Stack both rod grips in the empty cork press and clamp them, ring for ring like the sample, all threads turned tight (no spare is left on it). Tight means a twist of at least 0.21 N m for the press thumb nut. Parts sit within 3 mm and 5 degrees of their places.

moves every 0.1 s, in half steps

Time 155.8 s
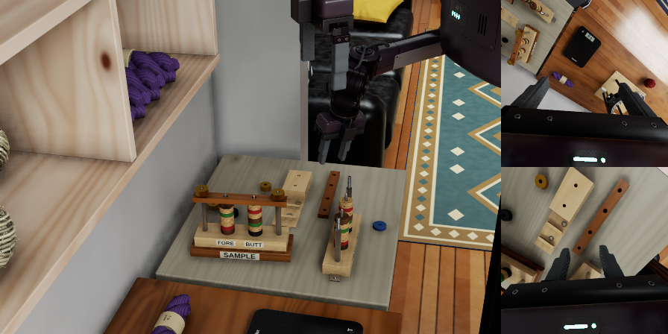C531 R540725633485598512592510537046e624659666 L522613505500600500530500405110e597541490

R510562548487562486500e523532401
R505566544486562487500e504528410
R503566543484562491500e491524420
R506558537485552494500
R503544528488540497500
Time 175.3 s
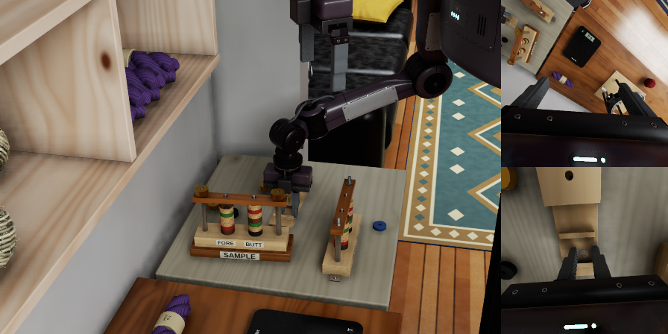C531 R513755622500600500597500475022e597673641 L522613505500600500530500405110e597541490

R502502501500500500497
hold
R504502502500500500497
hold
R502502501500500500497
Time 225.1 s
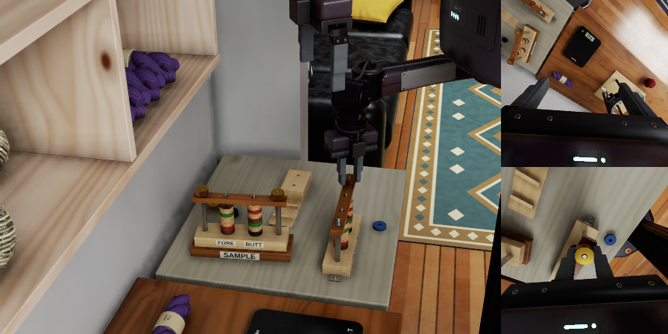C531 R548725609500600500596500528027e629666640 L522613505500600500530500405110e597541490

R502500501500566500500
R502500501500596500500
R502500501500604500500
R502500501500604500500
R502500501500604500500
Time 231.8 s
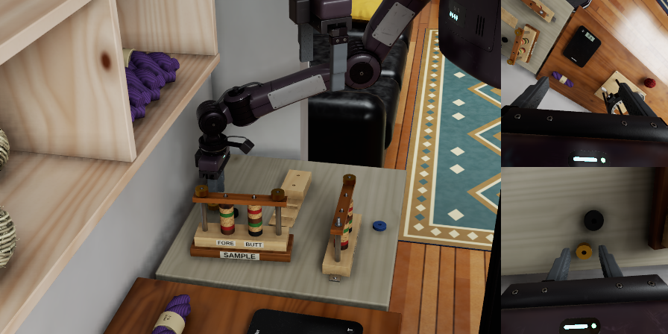C531 R470747632500600500475500403044e556663635 L521613505500600500530500405110e597541490

R504494500
R505494498
hold
hold
hold
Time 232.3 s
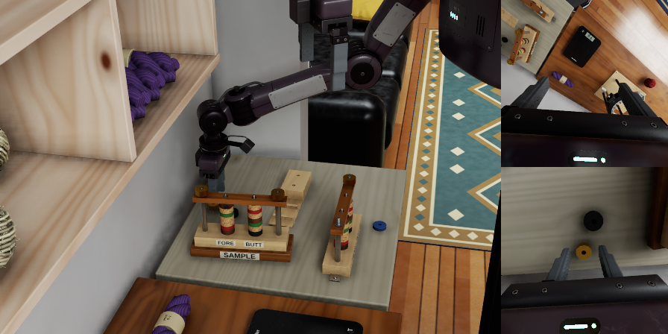C531 R470747632500600500475500403044e557663635 L522613505500600500530500405110e597541490

R489510504
R482522507
R486526507
R499528502
R504522500
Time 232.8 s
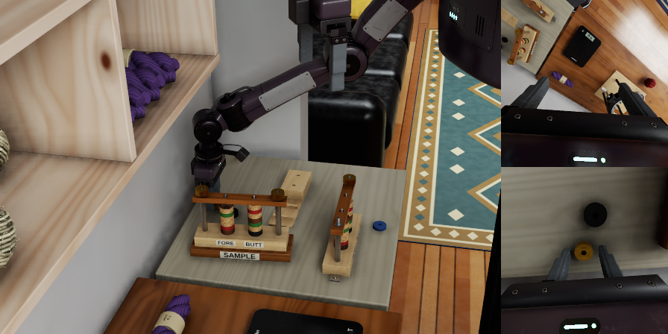C531 R467754633500600500475500403044e549658635 L521613505500600500530500405110e597541490

R504514500
hold
R504498500
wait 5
R505496498
hold
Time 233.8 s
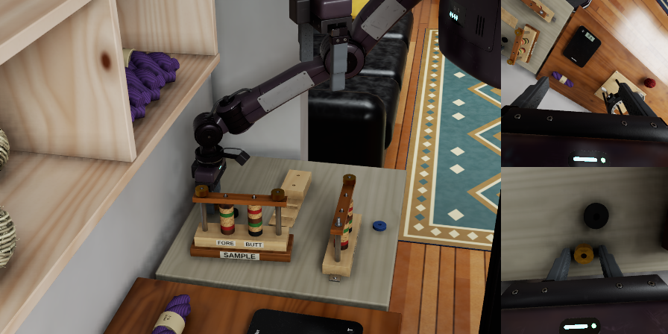C531 R467755633500600500475500403044e547656635 L522613505500600500530500405110e597541490

hold
hold
R504496500500500500460
R504496500500500500460
R504496500500500500460
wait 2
R504496500500500500467
hold
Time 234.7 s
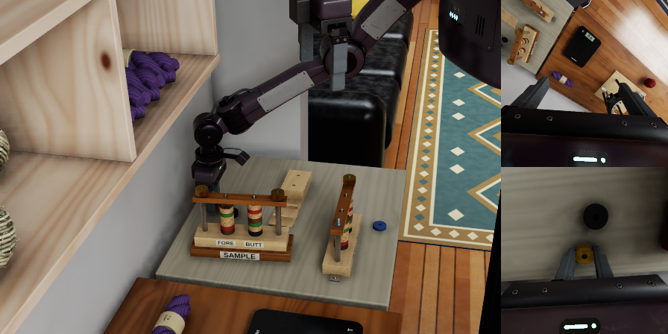C531 R467755633500600500475500403027e547656635 L522613505500600500530500405110e597541490

hold
hold
Re497496488
Re496496479
Re491492476
Re485486478
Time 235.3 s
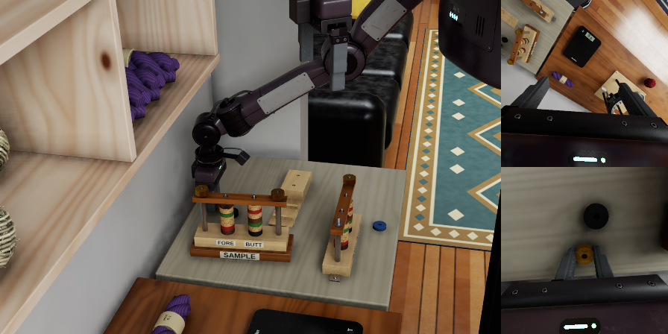C531 R467755633500600500475500403027e547657631 L522613505500600500530500405110e597541490

Re480480481
R509486495e499496478
R518468488502498501500e535526478
R535454478502486501500
R555448467500464500500
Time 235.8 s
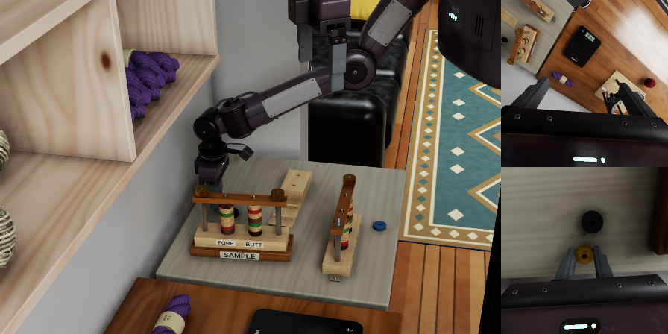C531 R470750630500600500479500402027e555662626 L521613505500600500530500405110e597541490

R569448460500448500500
R575446456500438500500
R581446452500434500500
R582446450500432500500
R582446450501432498500
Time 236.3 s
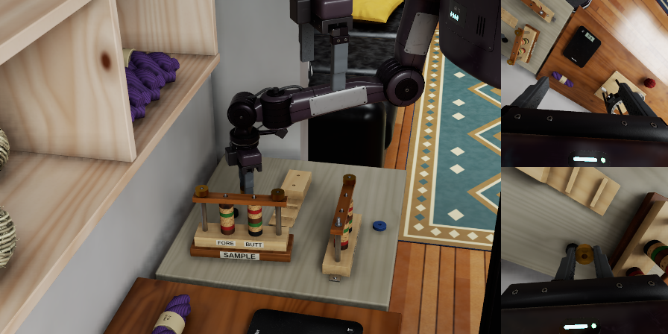C531 R491735618499600500535500406027e581673629 L522613505500600500530500405110e597541490

R581446452501432498500
R583446453501432498500
R583446453501432498500
R583446453501432498500
R581448452500432500500
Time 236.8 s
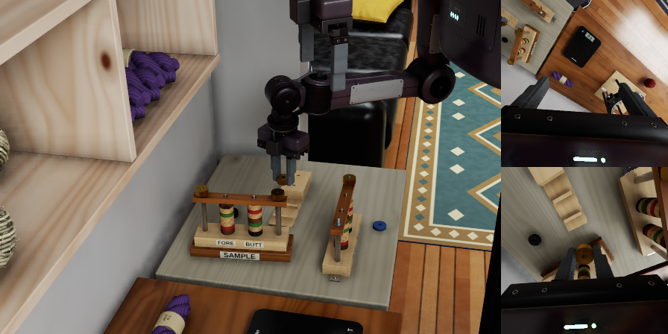C531 R512721605499600500583501445027e598674635 L522613505500600500530500405110e597541490

R579450449500434500500
R573456442501432498500
R565466434501432498500e511498505
R555476423500434500500
R546484413500434500500
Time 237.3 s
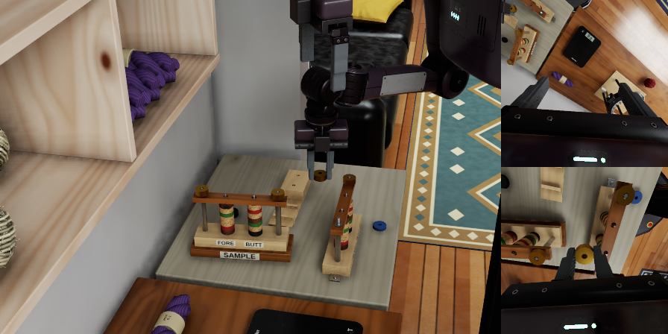C531 R531710588499600500600501504027e605673638 L522613505500600500530500405110e597541490

R536492407500436500500
R529498412501442498500
R523498431498456499500
R514498456498472499500
R509498480498486499500
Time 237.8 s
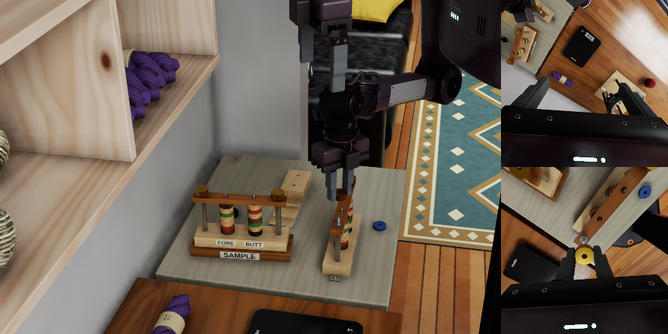C531 R538709568500600500587500549027e600674631 L522613504500600500530500405110e597541490

hold
hold
hold
hold
hold
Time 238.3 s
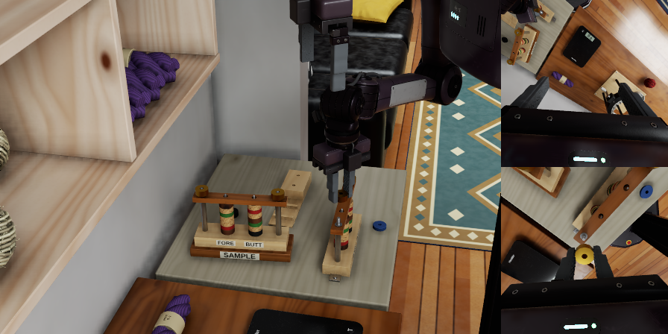C531 R538709567500600500586500551027e600674630 L522613505500600500530500405110e597541490

R498500504
hold
R500500504
hold
hold
hold
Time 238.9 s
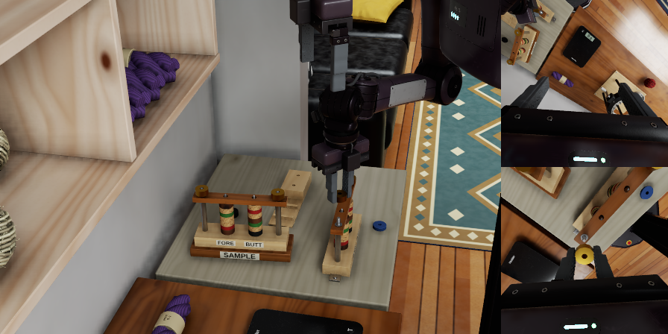C531 R538709567500600500586500551027e600674630 L522613505500600500530500405110e597541490

R501518503
R501538503
R501546503
R501540503
R501528503
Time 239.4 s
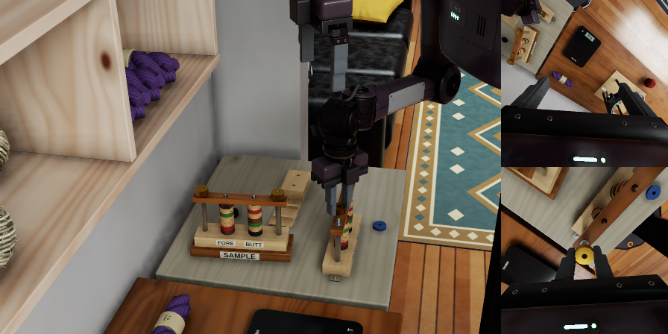C531 R537719568500600500586500551027e600674633 L522613505500600500530500405110e597541490

R502516501
R502510501
R501508503
R501504503
hold
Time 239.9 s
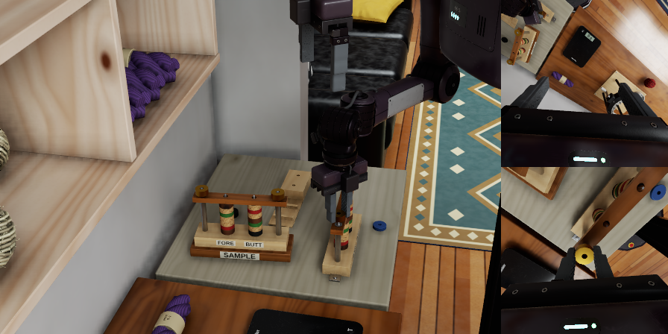C531 R537722568500600500586500551027e599674633 L522613505500600500530500405110e597541490

hold
R502506501
R503514499
hold
hold
hold
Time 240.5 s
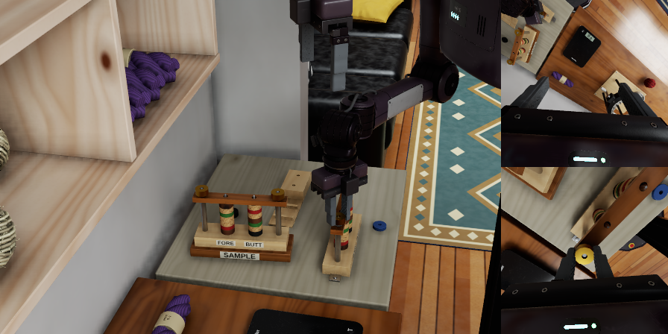C531 R537724568500600500586500551027e599674634 L522613505500600500530500405110e597541490

hold
R503502499 L502496501
Re496490500 L504490502e495492502
Re495484502 L504484502e495484502
L502484501e495484502
R503500499 L502492501
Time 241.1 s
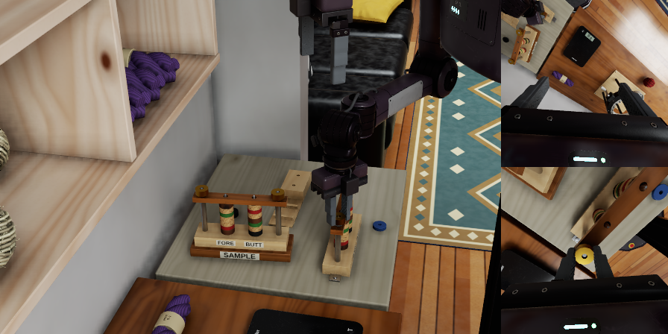C531 R537724568500600500586500551027e598671634 L522610505500600500530500405110e597538490

hold
hold
hold
R503500499499546502500
R503502499499592502500
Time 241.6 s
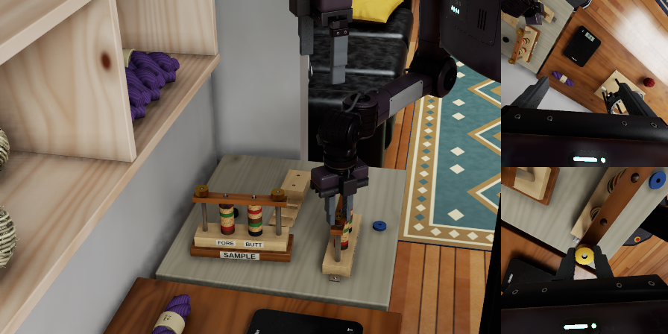C531 R537724568500600500592500539027e598671635 L522610505500600500530500405110e597538490

R503502499500608500500
R503502499500610500500
R503502499499610502500
R503502499499610502500
R502502501500612500500
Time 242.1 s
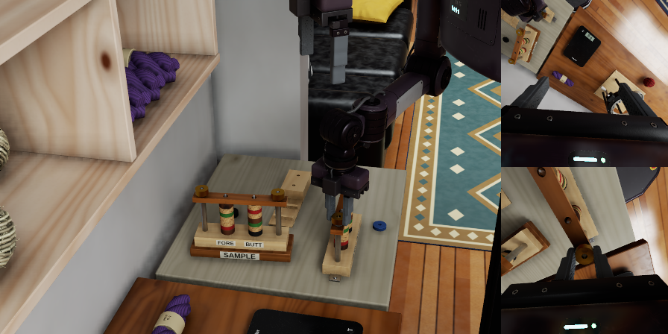C531 R538724568500600500575500434027e595671637 L522610505500600500530500405110e597538490

R500502500500612500500
R500502500499610502500 L504498502
R500502500499610502500
R500502500500612500500
R500502500500612500500
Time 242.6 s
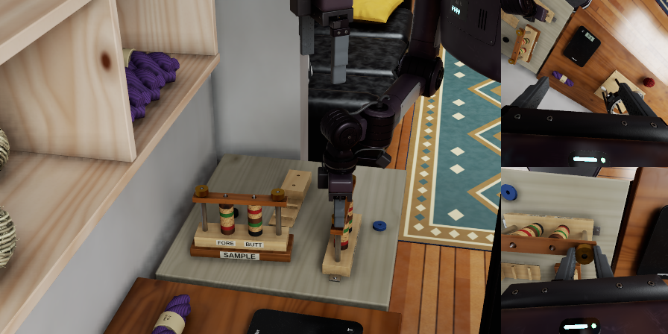C531 R538724567500600500481500402027e591671636 L522610505500600500530500405110e597538490

R500502500499610502500
R502502501500610500500e487498490
R501502503500612500500
R501502503500612500500
R501502503500610500500
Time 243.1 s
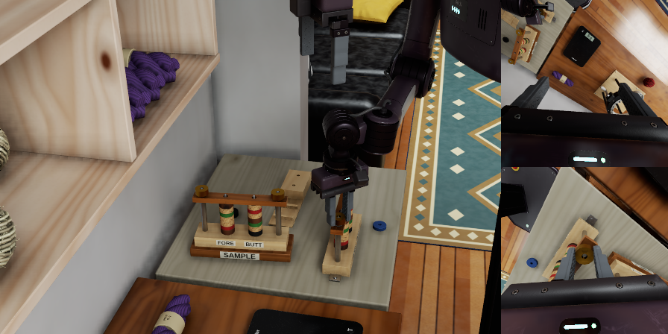C531 R538724567500600500406500467027e586670634 L522610505500600500530500405110e597538490

R501502503500610500500e493500491
R501502503500612500500e504500495
R501502503500612500500e506500496
R501502503500612500500e502500494
R503502503500612500500e500500496
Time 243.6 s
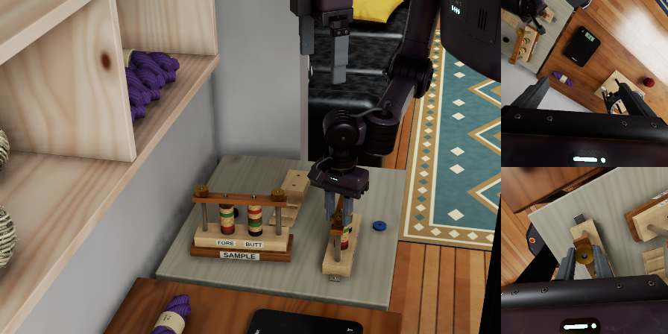C531 R537724567500600500417500556027e585670633 L522610505500600500530500405110e597538490

R504502502500612500500e497500492
R504502502500602500500
R504502502500564500500e499500493
R504502502500524500500
hold
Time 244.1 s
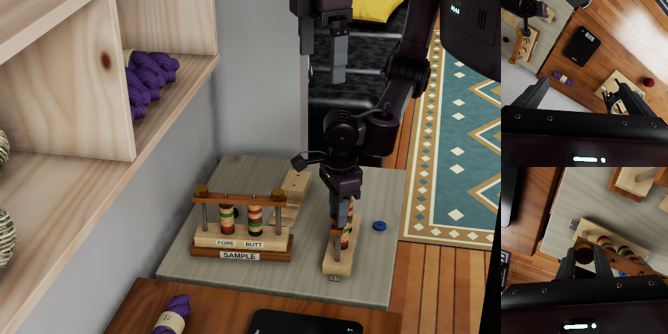C531 R537724567500600500473500596027e583670633 L522610505500600500530500405110e597538490

hold
R504502502500500500510
hold
hold
hold
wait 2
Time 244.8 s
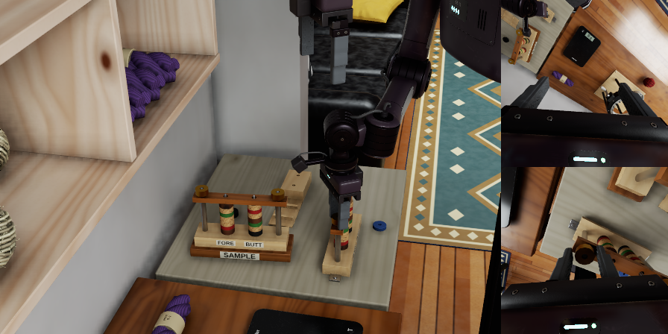C531 R538724567500600500473500596037e584670633 L522610505500600500530500405110e597538490

hold
hold
Re487498490
R501498503500498500500e481496489
R500498500500462500500e492498492
R502498501500418500500
